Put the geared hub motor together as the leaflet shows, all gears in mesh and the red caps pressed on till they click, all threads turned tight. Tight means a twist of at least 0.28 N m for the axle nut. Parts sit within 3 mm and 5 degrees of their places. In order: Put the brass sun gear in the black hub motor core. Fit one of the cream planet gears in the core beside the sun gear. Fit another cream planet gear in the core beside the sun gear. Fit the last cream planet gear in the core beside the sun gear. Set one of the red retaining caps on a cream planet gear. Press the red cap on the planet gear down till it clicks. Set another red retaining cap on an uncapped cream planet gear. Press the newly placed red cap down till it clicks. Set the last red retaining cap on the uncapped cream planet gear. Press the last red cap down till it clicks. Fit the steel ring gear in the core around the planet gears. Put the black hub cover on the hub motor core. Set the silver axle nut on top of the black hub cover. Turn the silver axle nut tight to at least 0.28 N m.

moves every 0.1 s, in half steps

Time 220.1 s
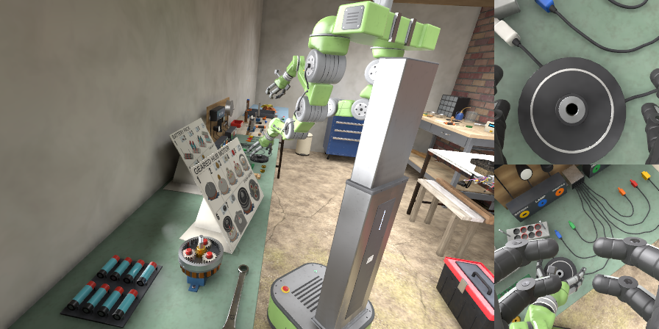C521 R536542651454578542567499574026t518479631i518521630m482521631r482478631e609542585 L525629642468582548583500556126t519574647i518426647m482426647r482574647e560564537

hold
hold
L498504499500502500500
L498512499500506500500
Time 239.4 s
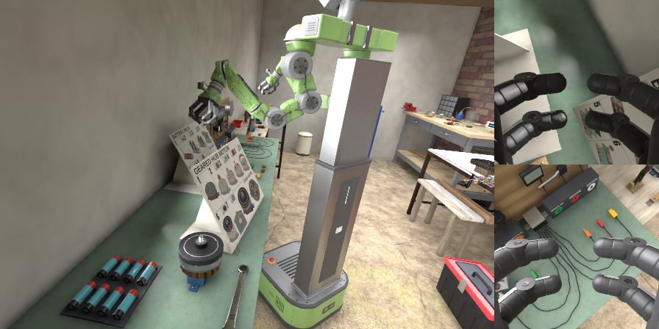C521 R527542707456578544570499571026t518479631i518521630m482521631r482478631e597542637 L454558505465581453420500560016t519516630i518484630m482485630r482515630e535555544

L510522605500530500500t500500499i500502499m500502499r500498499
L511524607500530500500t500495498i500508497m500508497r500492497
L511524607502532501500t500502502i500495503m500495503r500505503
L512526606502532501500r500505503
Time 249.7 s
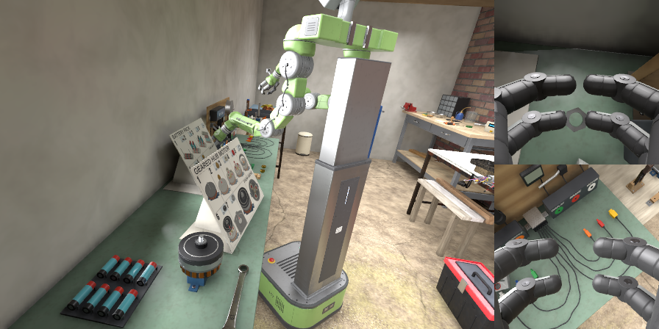C521 R526541706456578544570499571026t518479631i518521630m482521631r482478631e597542637 L443623629434575505507500600005t519512629i518491627m482484630r482515630e534571567

L510476514500514497500
L511474515500514497500
L516474516500514497500
L517472517500514497500
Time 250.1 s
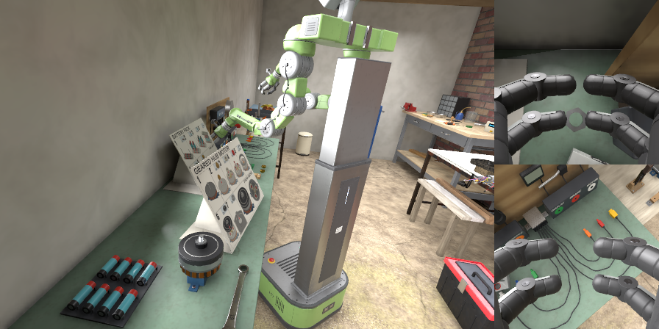C521 R526541706456578544570499571026t518479631i518521630m482521631r482478631e597542637 L446618633437577511517500599005t519512629i518491627m482484630r482515630e535571567

L520468517500514497500
L526464516500512497500
L536464511501512498500
L547462503501510498500
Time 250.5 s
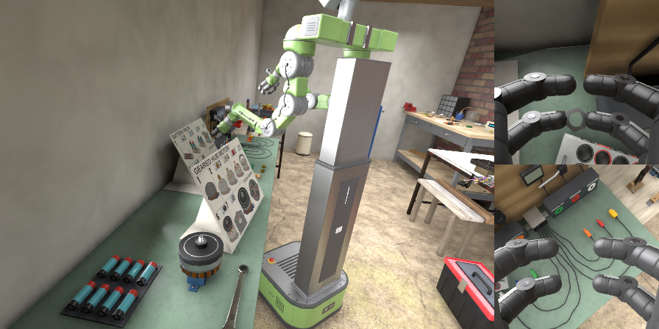C521 R526542707456578544570499571026t518479631i518521630m482521631r482478631e597542637 L451611637439578517526500596005t519512629i518491627m482484630r482515630e537570565

L544458482500500497500
L535450461500486500500
L517444444500474500500
L501440435500468500500
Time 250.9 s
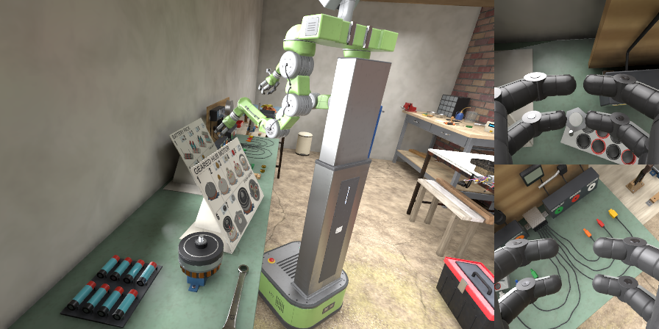C521 R527541706456578544570499571026t518479631i518521630m482521631r482478631e597542637 L458601630439578513519499598005t519512629i518492627m482484630r482515630e541570561

L490438430498466499500
L487442425497466500500
L482444421499466502500
L481446416499466502500
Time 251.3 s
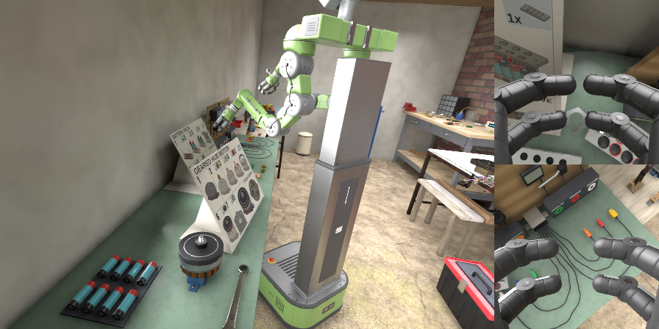C521 R526542707456578544570499571026t518479631i518521630m482521631r482478631e597542637 L455589615437578498497499600005t519512629i518492627m482484630r482515630e541567559

L479448412498466499500
L479450407498466499500
L479452405497468500500
L478454399499468502500
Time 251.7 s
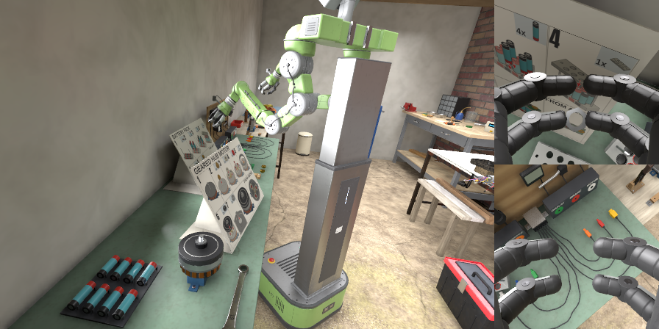C521 R526541706456578544570499571026t518479631i518521630m482521631r482478631e597542637 L451579596440578484474500597005t519512629i518492627m482484630r482515630e539564558

L477456396499470502500
L479460393497470500500
L481462391497472500500
L482464390497472500500
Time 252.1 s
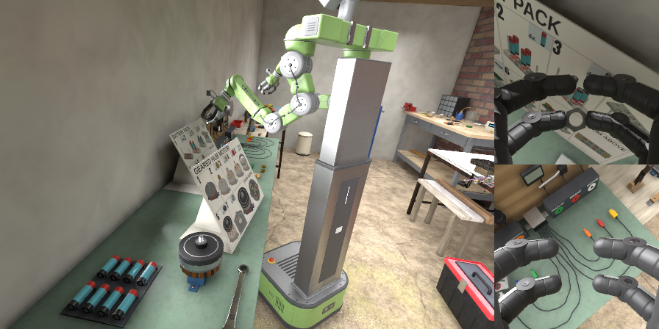C521 R526541706456578544570499571026t518479631i518521630m482521631r482478631e597542637 L446571574444578472456500590005t519512629i518492627m482484630r482515630e538561555

L483466388499474502500
L485470389499474502500
L486474388497476500500
L488476387497478500500
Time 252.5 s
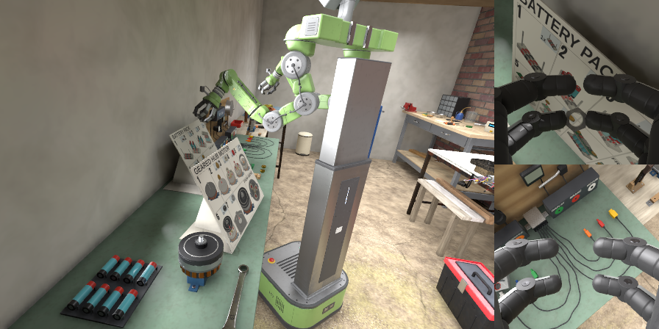C521 R526541706456578544570499571026t518479631i518521630m482521631r482478631e597542637 L443565551449578462441500580005t519512629i518492627m482484630r482515630e535559552

L491476387499478502500
L493478388499478502500
L494482386498478499500
L497484386498480499500
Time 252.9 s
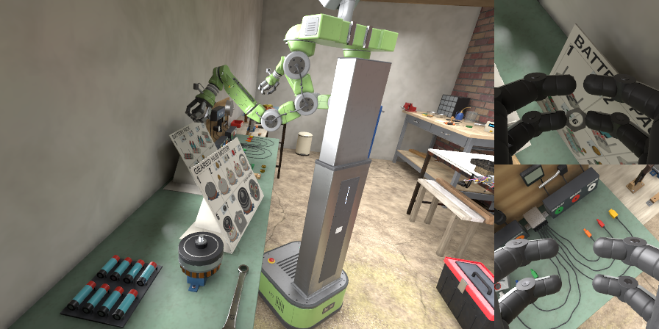C521 R526541706456578544570499571026t518479631i518521630m482521631r482478631e597542637 L441561527456578455429500571005t519512629i518492627m482484630r482515630e531557549

L500484385499480502500
L503486387499480502500
L506488387497480500500
L510490388497480500500
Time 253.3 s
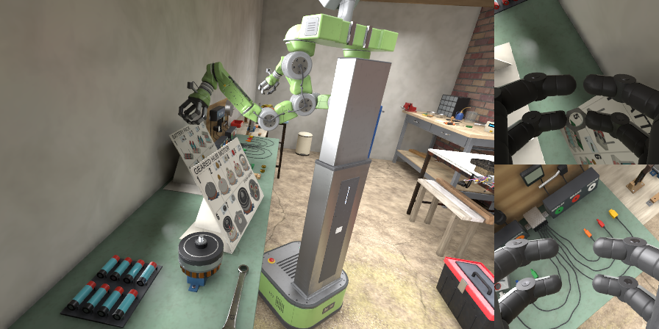C521 R526541706456578544570499571026t518479631i518521630m482521631r482478631e597542637 L441558503462577449420500560005t519512629i518492627m482484630r482515630e526556543

L513492387499480502500
L517492388499480502500
L522494388499480502500
L525496391497480500500
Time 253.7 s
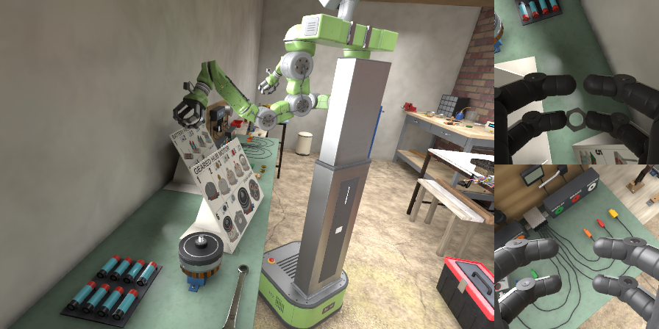C521 R526541706456578544570499571026t518479631i518521630m482521631r482478631e597542637 L444557480470577444412500548005t519512629i518492627m482484630r482515630e522554535

L524496410497482500500
L520496433500486500500
L512496465
L506498487
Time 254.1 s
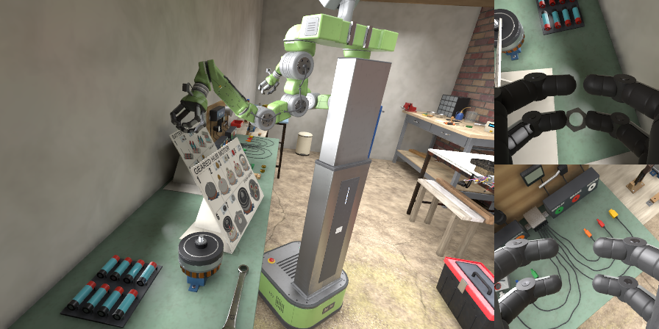C521 R526541706456578544570499571026t518479631i518521630m482521631r482478631e597542638 L447557465476577442408500539005t519512629i518492627m482484630r482515630e519553530

hold
hold
hold
hold
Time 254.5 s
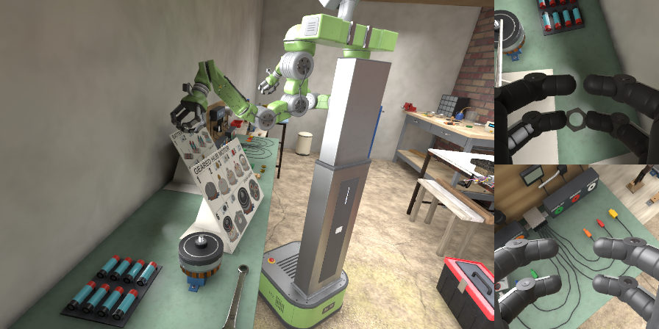C521 R526542706456578544570499571026t518479631i518521630m482521631r482478631e597542638 L447557465475577441408500539005t519512629i518492627m482484630r482515630e519553530

B497502502
B487507509
B474514518
B461521527
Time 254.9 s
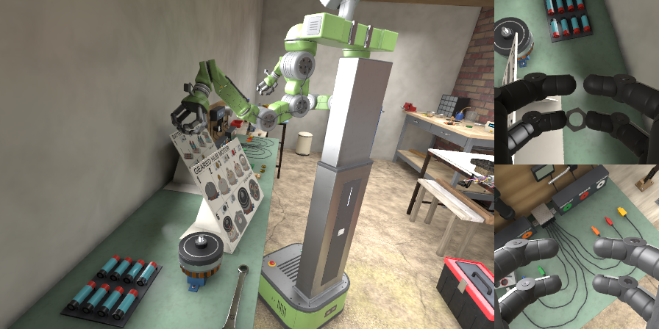C521 R522543698454579542568500574026t518479631i518521630m482521631r482478631e595542631 L452556454478576440407501536005t519512629i518492627m482484630r482515630e521553522

B452526533
B447528537
B449527536
L500498506 B455524531
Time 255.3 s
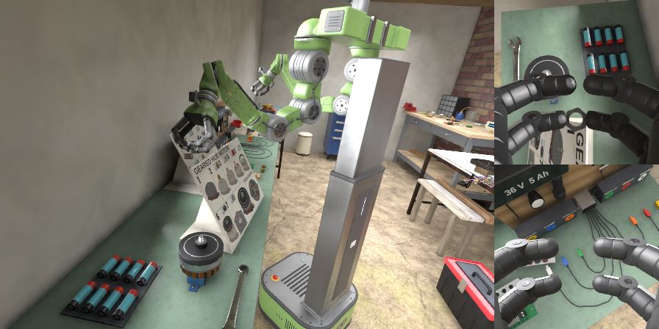C521 R511540660450578538560499580026t518479631i518521630m482521631r482478631e591542607 L467558410484578439403500526005t519512629i518492627m482484630r482515630e528553490

L501492517497500500500 B466519524
L502490521 B479512515
hold
hold
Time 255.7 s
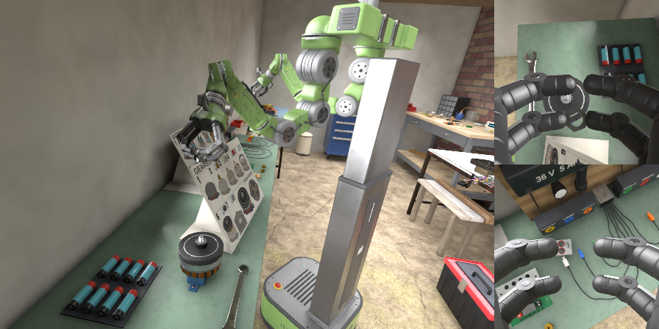C521 R509541650449578536557499582026t518479631i518521630m482521631r482478631e590542595 L474557398486577438403500522005t519512629i518492627m482484630r482515630e533553476

hold
hold
hold
hold
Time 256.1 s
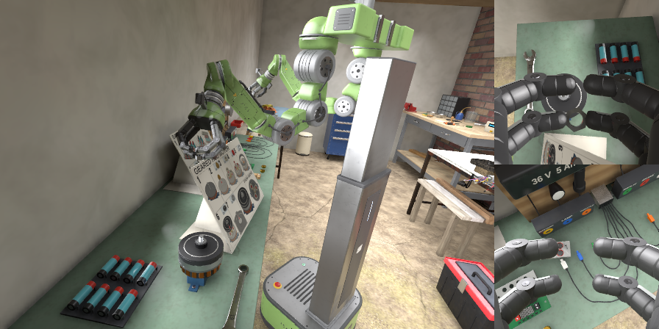C521 R508542651449578536557499582026t518479631i518521630m482521631r482478631e589542595 L472557400486577437403501522005t519512629i518492627m482484630r482515630e532553476

hold
hold
hold
hold
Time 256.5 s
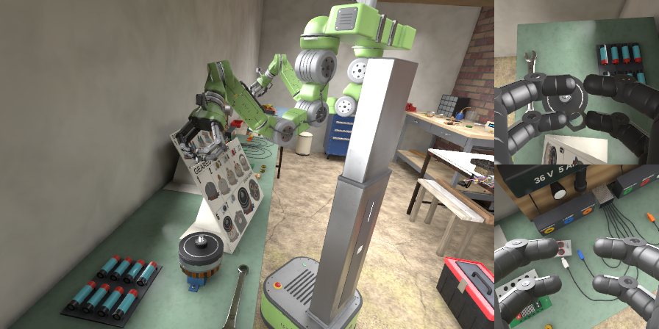C521 R508541650449578536557499582026t518479631i518521630m482521631r482478631e589542595 L473557399486577437403501522005t519512629i518492627m482484630r482515630e532553476

hold
hold
hold
hold
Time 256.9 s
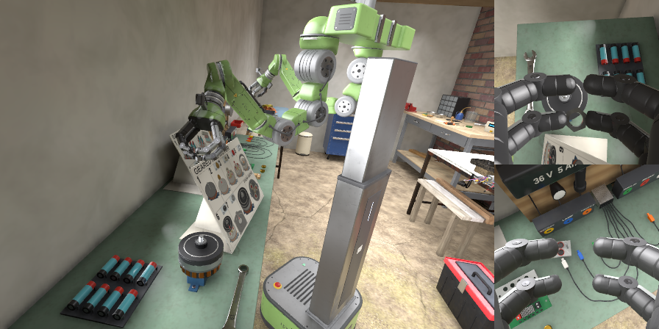C521 R508541651449578536557499582026t518479631i518521630m482521631r482478631e589542595 L473557399486577437403501522005t519512629i518492627m482484630r482515630e532553476

hold
hold
L504518496500502500500
L507542487500504500500
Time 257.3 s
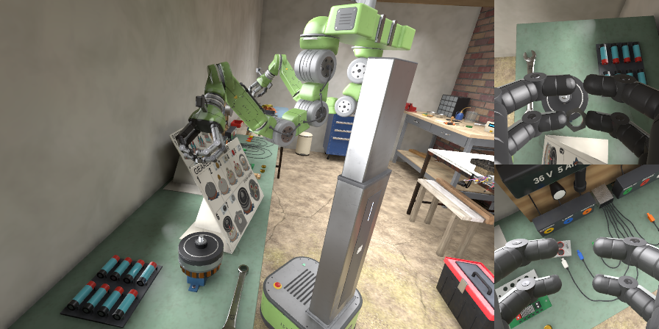C521 R508542651449578536557499582026t518479631i518521630m482521631r482478631e589542595 L473560398486577438403501523005t519512629i518492627m482484630r482515630e532554476

L508566477501506501500
L511578472500510503500
L514586469499512501500
L514588469499512501500
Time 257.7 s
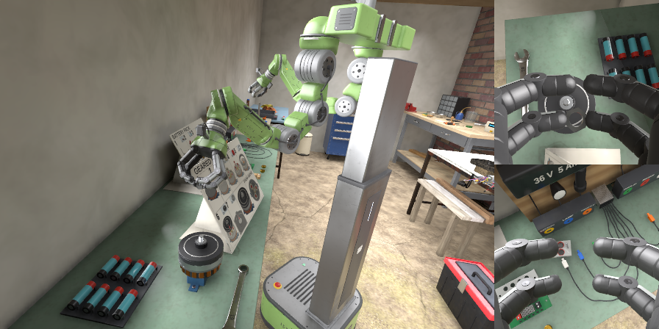C521 R508541650449578536557499582026t518479631i518521630m482521631r482478631e589542595 L474576392481577439405500530005t519512629i518492627m482484630r482515630e537561477

L511588472499514501500
L510588473500514500500
L508588475500512500500
L506586477499510501500
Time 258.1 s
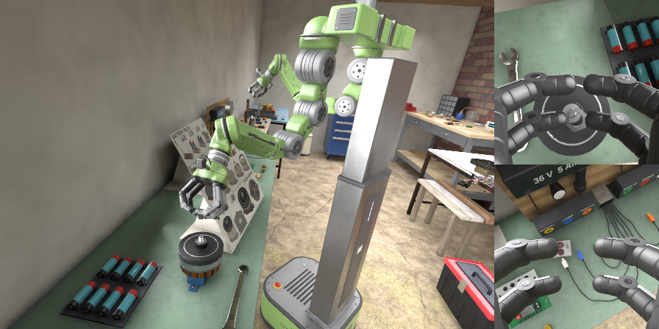C521 R508542651449578536557499582026t518479631i518521630m482521631r482478631e589542595 L476595387476577441407500538005t519512629i518492627m482484630r482515630e542566478

L504572487499506501500
L503550494
L501524499
hold
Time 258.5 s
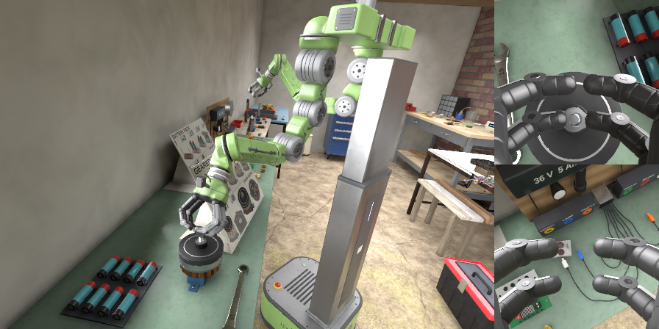C521 R508541651449578536557499582026t518479631i518521630m482521631r482478631e589542595 L475604385475576441408500540005t519512629i518492627m482484630r482515630e543569478

L504498501
hold
hold
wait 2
L504502499
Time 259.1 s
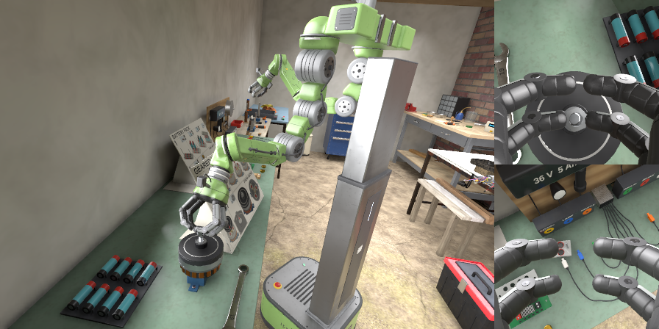C521 R508541651449578536557499582026t518479631i518521630m482521631r482478631e589542595 L476604385475576441408500540005t519512629i518492627m482484630r482515630e543569478

L506506497
L504508499
L503508500
L503508500
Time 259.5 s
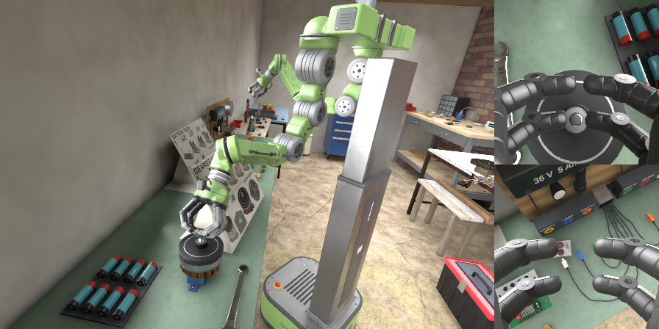C521 R508541651449578536557499582026t518479631i518521630m482521631r482478631e589542595 L476606385475576441408500540005t519512629i518492627m482484630r482515630e543569478

L503508500
L503508500
L503508500
L503508500
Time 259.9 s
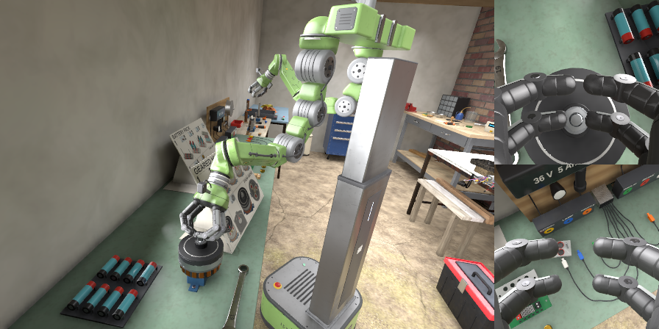C521 R508541651449578536557499582026t518479631i518521630m482521631r482478631e589542595 L476608385475576441408500540005t519512629i518492627m482484630r482515630e544569479

L503508500
hold
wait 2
Li500499500
Lt500503500i500496501m500502499r500497498
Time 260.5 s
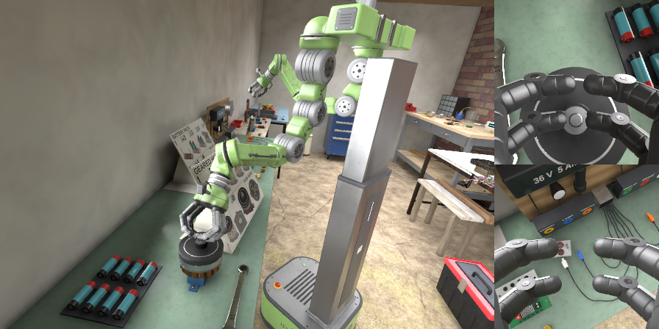C521 R508541651449578536557499582026t518479631i518521630m482521631r482478631e589542595 L476609385475576441408500540006t519513629i518491628m482484630r482515630e544569479

Lt500508501i500490502m500496500r500504500
Lt500510502i500486503m500492501r500508501
Lt500508502m500492501r500508501
Lm500495501
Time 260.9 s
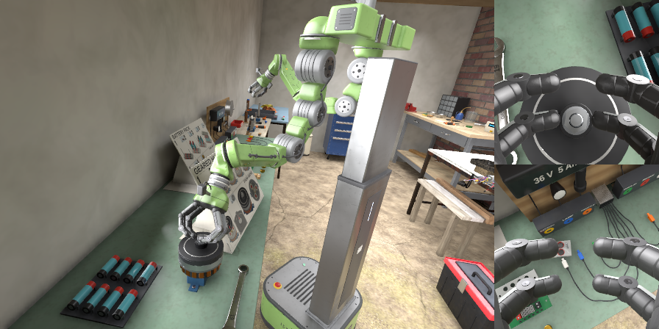C521 R508541651449578536557499582026t518479631i518521630m482521631r482478631e589542595 L476609385475577441408500540029t519523631i518478630m482477630r482523631e544570479

hold
hold
Li500499500
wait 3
L503486500
L503472500501496501500
